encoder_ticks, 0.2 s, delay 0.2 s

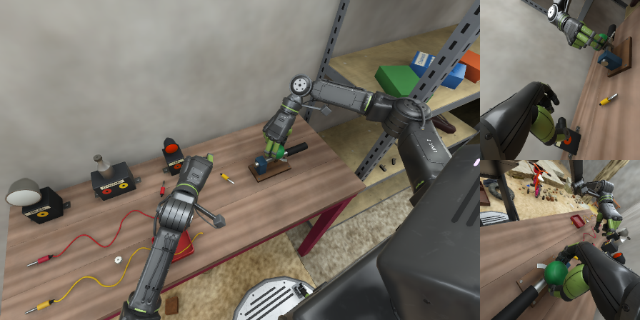R joints 87 42 -89 75 124 -81 -81, 497 -182 102, 1 0 -100, -35 94 -1, 47, tips 16 15 125, 25 77 125, 6 78 126, -10 43 56, -22 42 51. L joints 33 38 -35 119 38 -46 -8, 530 87 128, 61 -17 -77, -43 75 -51, 16, tips 17 -25 107, 17 -69 108, 6 -43 75, -10 -40 66, -21 -39 59. Torso joints 360. Base. Camera 109 217 737, 51 -33 -79, -51 -86 2
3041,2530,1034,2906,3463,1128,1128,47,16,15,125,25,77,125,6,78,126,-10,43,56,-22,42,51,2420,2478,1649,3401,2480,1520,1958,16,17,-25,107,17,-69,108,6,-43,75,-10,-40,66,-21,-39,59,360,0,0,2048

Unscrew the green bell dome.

3078,2322,970,2668,3431,789,600,33,15,37,120,23,66,123,6,66,123,-11,43,56,-21,41,51,2425,2478,1651,3403,2483,1514,1959,16,17,-25,107,17,-70,108,6,-43,75,-10,-40,67,-21,-39,59,357,0,0,2048
